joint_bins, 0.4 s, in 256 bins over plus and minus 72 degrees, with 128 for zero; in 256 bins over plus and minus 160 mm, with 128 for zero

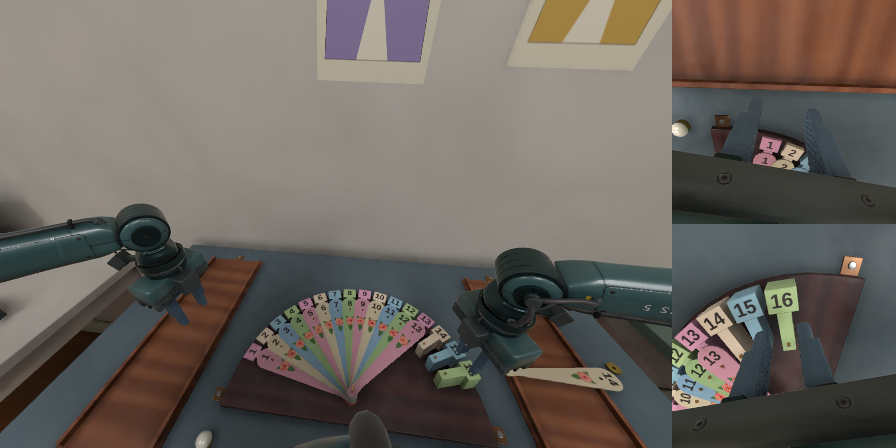R joints 100 57 -111 129 -94 76 -38, 345 -208 108, 0 0 -100, -94 -33 -1, 25. L joints 98 78 -105 120 88 -83 120, 370 343 125, 0 -1 -100, 98 -20 0, 38. Torso joints 388. Base. Camera 117 10 535, 82 10 -56, 11 -99 0

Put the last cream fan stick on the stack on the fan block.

131 151 123 118 128 128 115 57 128 128 128 128 128 128 128 87 128 128 128 128
